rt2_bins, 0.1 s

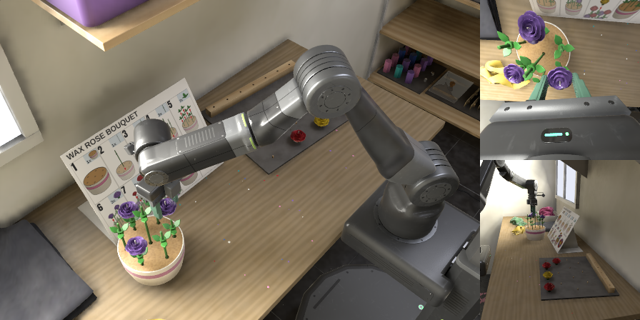R 472 461 1046, 0 0 -100, 16 -99 0, 48. Base. Camera -121 824 1988, 45 -47 -76, -72 -69 0

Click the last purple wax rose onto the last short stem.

0 127 128 126 128 128 128 158 128 128 128
